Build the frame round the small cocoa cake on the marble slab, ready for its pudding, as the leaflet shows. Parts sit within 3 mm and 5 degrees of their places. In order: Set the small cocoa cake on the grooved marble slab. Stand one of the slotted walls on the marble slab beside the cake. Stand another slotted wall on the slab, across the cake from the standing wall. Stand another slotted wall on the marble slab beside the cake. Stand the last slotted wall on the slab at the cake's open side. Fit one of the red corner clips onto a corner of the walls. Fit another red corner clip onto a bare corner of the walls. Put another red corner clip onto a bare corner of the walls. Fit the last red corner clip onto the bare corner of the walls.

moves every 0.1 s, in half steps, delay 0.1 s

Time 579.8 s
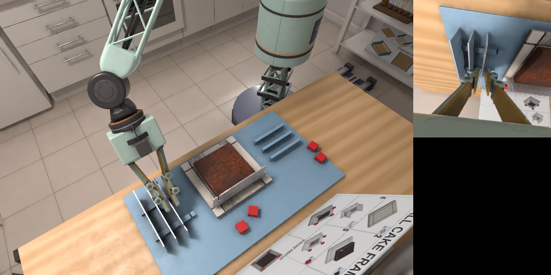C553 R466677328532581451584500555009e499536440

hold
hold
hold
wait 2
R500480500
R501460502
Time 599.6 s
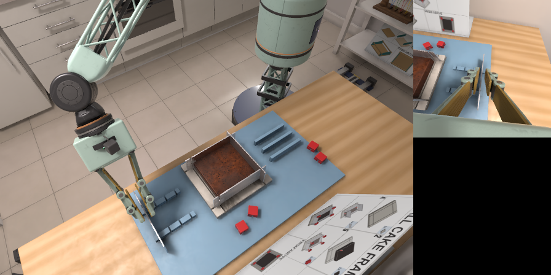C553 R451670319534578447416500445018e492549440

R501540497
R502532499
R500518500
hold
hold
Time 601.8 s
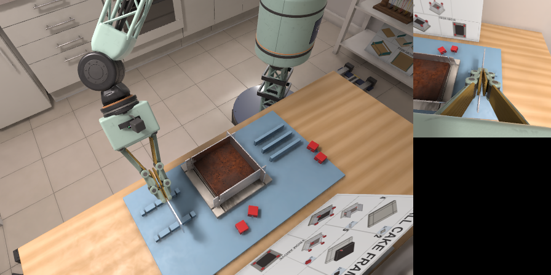C553 R466664330533577445415498447002e500526446

R577470553
R574470552
R570474547
R551490534
R529506520
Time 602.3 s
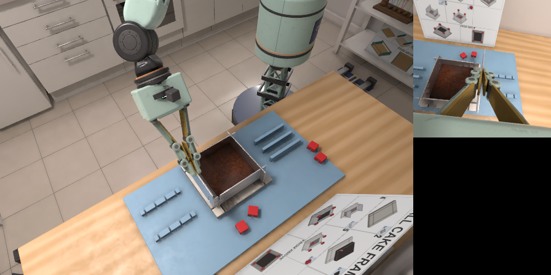C553 R485656344533577445415498447002e510505452

R511510506
hold
hold
hold
R503520501
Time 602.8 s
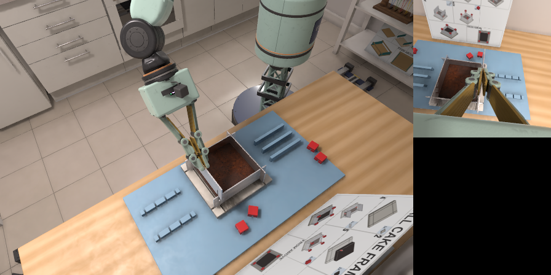C553 R489657347535578448417500445002e511504452

R503540501
R502556499
R501556502
R501550502
R500542500
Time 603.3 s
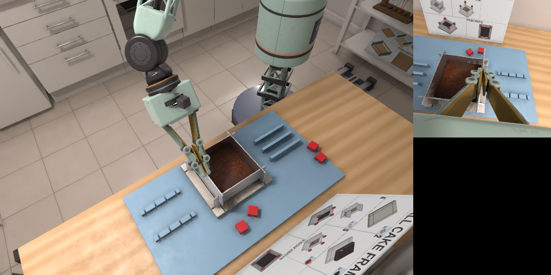C553 R490667347535578448417501445002e508511449

R498532501
R498524501
R500512500
hold
R500502500
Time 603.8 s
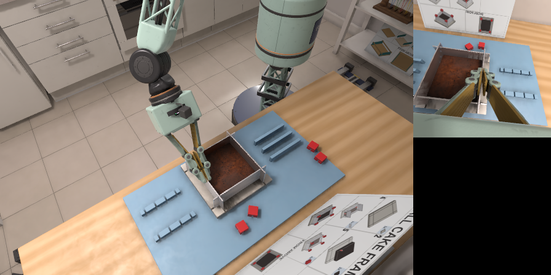C553 R490675347535577447416500445002e506516447

hold
R500502500500500500510
R500502500500500500503
hold
hold
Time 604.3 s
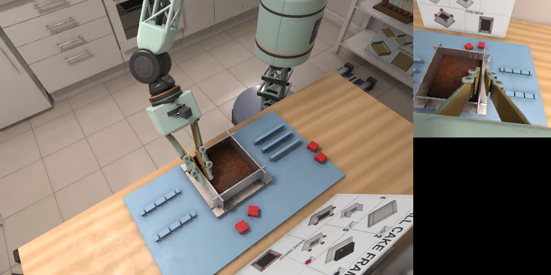C553 R490675347535577447416500445008e506516447

R500500500
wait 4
R500484500500500500510
R500466500
R505442496
R510434484500500500532
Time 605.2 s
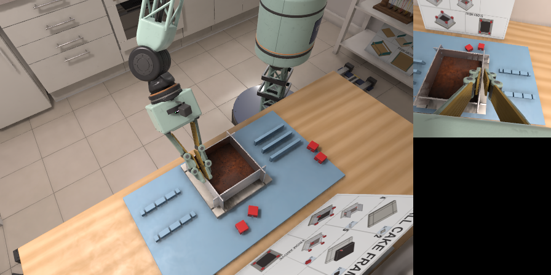C553 R490670347535577447416500445018e508511449

R530460460503502501500
R548496436
R559526422500504500500
R556532426
R555534429498504501500
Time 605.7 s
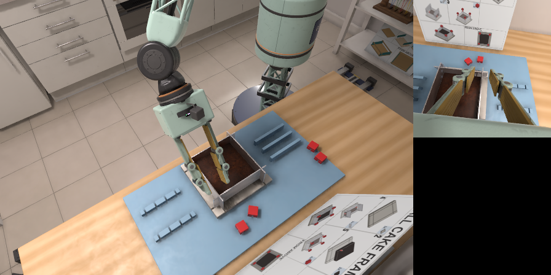C553 R501666333534578447415501447046e518513440

R556536426498506501500
R557534428
R551530433496504502500
R535532451
R520530471496504500500
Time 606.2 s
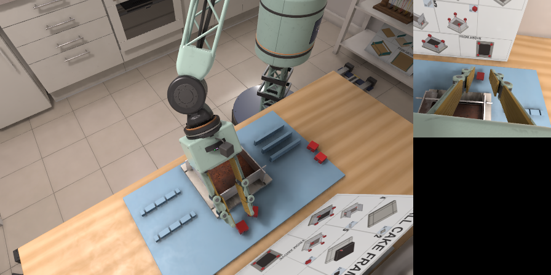C553 R514674316532578447414501449047e526521430

R508518490
hold
hold
R498500501500500500500
hold
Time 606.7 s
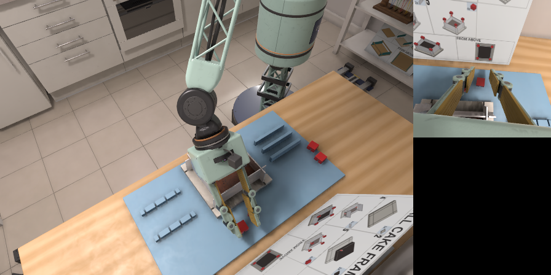C553 R517678312531578445413500450047e528524427

hold
R500516500
R501532497500502500500
R501540497
R500534500
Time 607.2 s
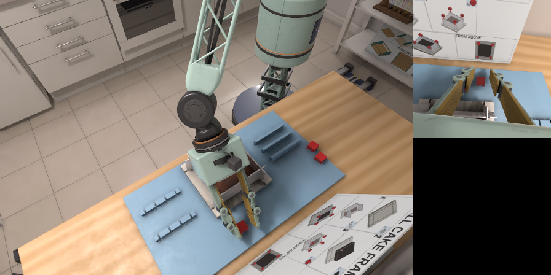C553 R517682312531578446413500451047e527526426

R498520501
R500506500
hold
R500500500501500502460
R500500500500500500460
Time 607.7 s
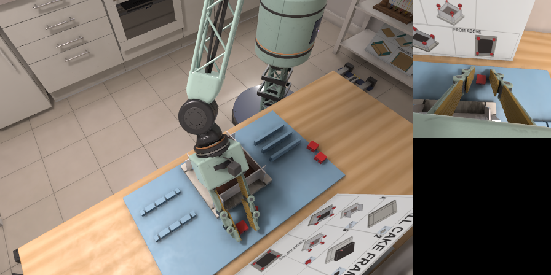C553 R517686312531578445413500451047e526530424

R500498500500500500460
R500500500500500500461
hold
hold
hold
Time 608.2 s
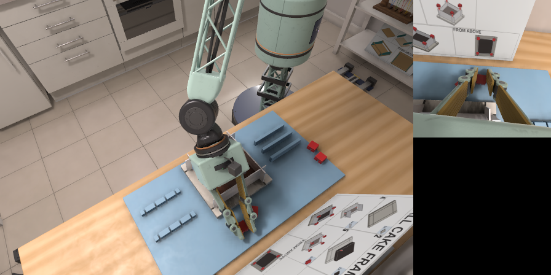C553 R517686312531578445413500451027e527530424

hold
R500480500
R497460503
R486436517
R472426530500496500500
R456422549502492499500
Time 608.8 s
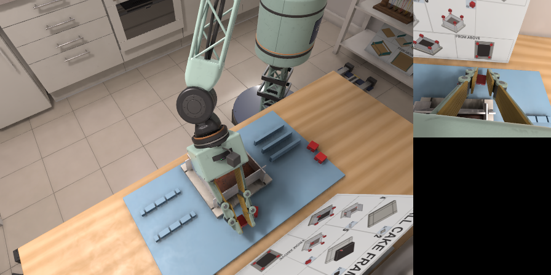C553 R515677314530577444413499451027e527523428

R446432560502490499500
R444448561501490497500
R449466552501492497500
R470500531
R490526511
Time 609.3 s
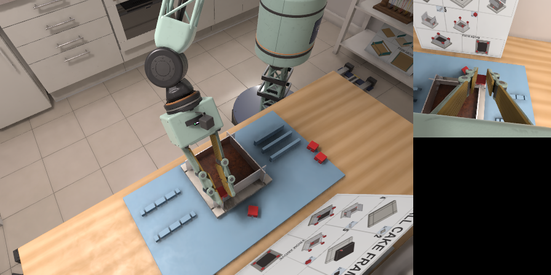C553 R501663329535577447416500445027e519512441

R499526498
hold
R498498501
hold
hold
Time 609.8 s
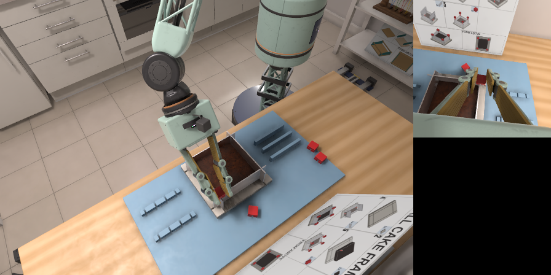C553 R501666329535577447416500445027e518514440

hold
R500510500
R501518502
R500522500500500500500
R500518500
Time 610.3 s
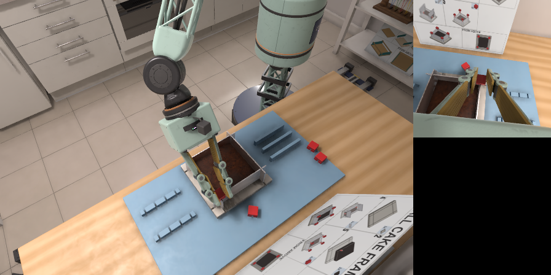C553 R501669329535578447416500445027e517516439

R500510500
R500504500
hold
hold
R500502500500500500517
hold
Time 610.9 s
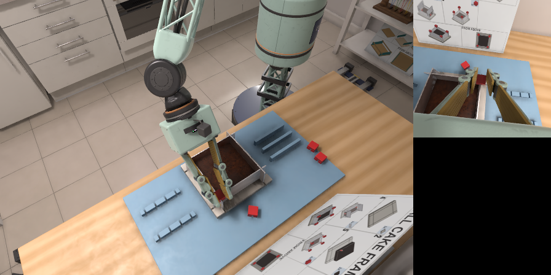C553 R501670329534578447416500445027e517516438

hold
hold
hold
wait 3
R500482500
R504464498500502500496
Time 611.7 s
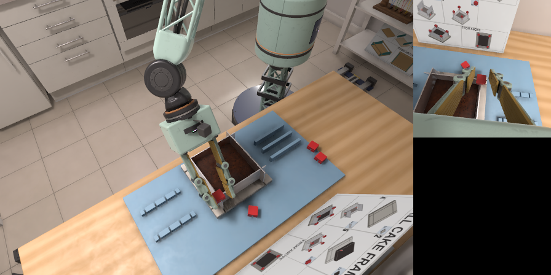C553 R501670329534578447416500445044e517517438

R514466496500512500500
R527484492503522501500
R539506489503532501500
R541516488503536501500
R541524492503536501500
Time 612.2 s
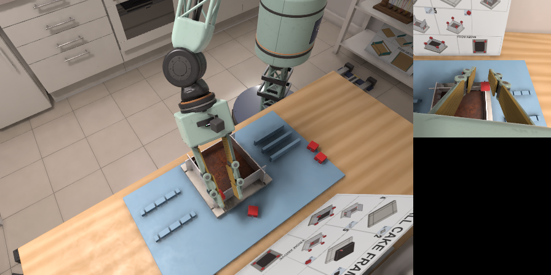C553 R508666327524578442408501462040e524508439

R540524491503536501500
R538520491503534503500
R533520491503532503500
R530518493501528502500
R528516494501526502500
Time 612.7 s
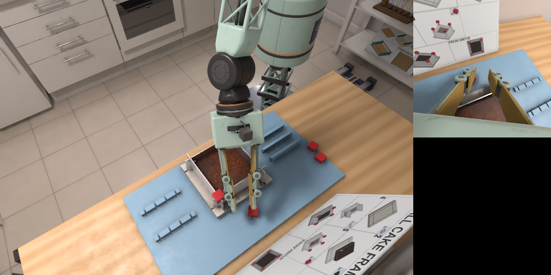C553 R518672325504579439400501495040e541505433

R528514494503524501500
R526514495503522503500
R520516495502520504500
R515520495501516502500
R509522496501510502500
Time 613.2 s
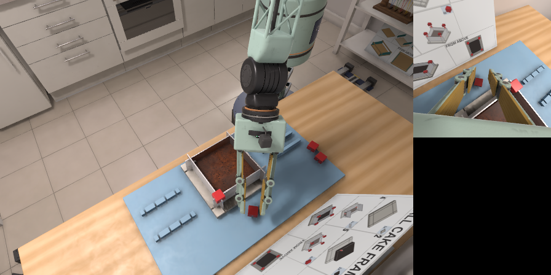C553 R524676323493580440401500512040e549505429

R505514498
hold
R500500500500500500500
hold
hold
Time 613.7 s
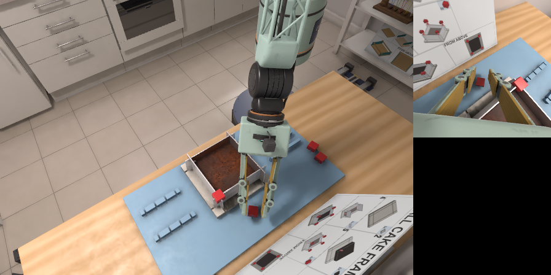C553 R525679323491580440401500515040e552507427

R500498500500496500500
R500500500500492500500
R498500501502488499500
R498500501503482501500
R498498501503476501500
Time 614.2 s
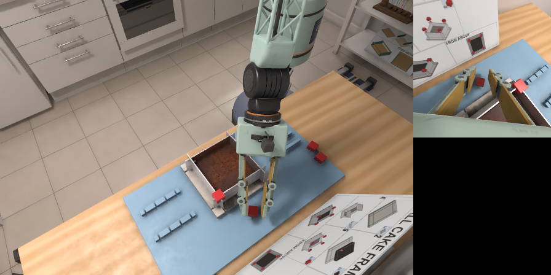C553 R525678323495580441400499506040e549508427

R498500501502474499500
R499502503502472499500
R501502502500470500500
R499500503502470499500
R499500503502468499500
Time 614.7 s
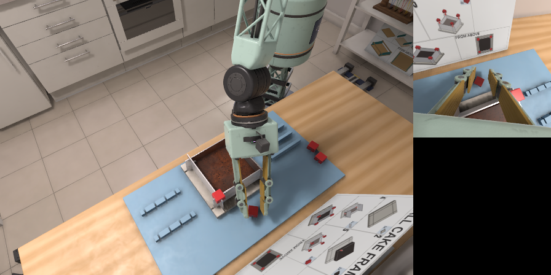C553 R525678323509582443402498480040e542509429

R499500503502464499500
R499502503503462501500
R497500503503462501500
R498498501503462501500
R496500502504462498500
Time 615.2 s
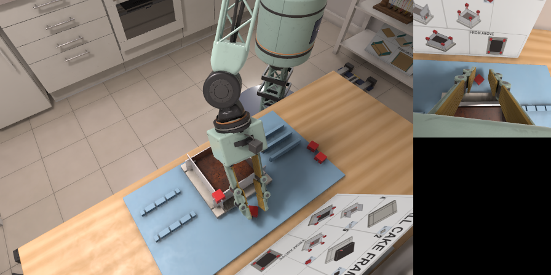C553 R524678324526583451414496449040e535514429

R499500503504462498500
R498500501503462501500
R498500501503464501500
R496502502503464501500
R497500503502462499500
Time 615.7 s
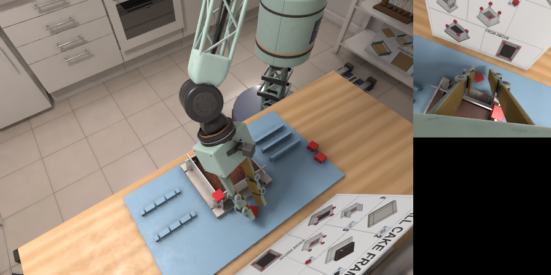C553 R524678324540585466437498422040e529522427

R499500503502462499500
R498502501503464501500
R500500500503464501500
R498500501503466501500
R498502501503472501500
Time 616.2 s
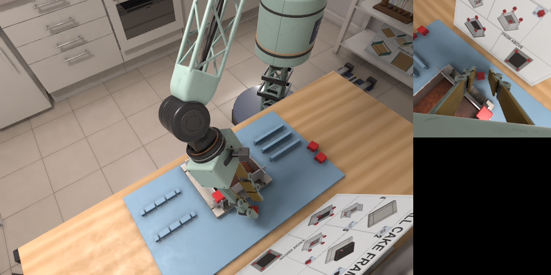C553 R523678325547587484468499405040e527533422

R501502502502482499500
R500500500500490500500
hold
hold
hold
R502516499499496498500
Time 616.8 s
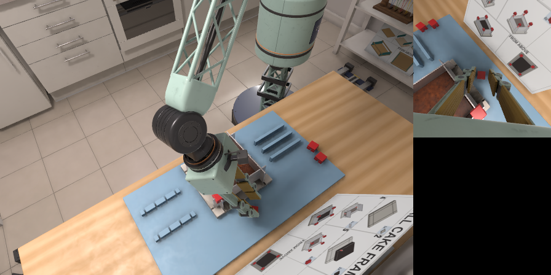C553 R523678325548587489477500403040e527537421

R502532499499492498500
R501542497
R500534500
R500520500
hold
